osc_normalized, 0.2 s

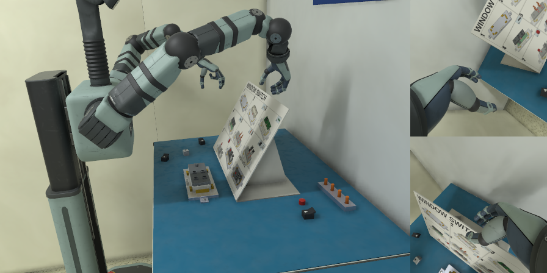R 583 -92 289, -44 52 -73, 87 6 -48, 30, tips 12 18 104, 17 61 105, 4 60 105, -11 61 103. L 458 256 228, 0 0 -100, -94 35 0, 64, tips 12 -1 105, 20 -77 105, 5 -77 105, -8 -33 56. Base. Camera 227 -1108 517, 13 93 -35, 99 -16 -6

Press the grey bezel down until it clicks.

[0.029, 0.006, 0.056, 0.000, 0.000, 0.000, 0.25, 0.000, 0.000, 0.000, 0.000, 0.000, 0.000, 0.000, 0.000, 0.000, 0.000, 0.000, 0.000, 0.002, 0.004, -0.002, 0.000, 0.000, 0.000, -0.59, 0.000, 0.000, 0.000, 0.000, 0.000, 0.000, 0.000, 0.000, 0.000, 0.000, 0.000, 0.000, 0.000, 0.000, 0.000]
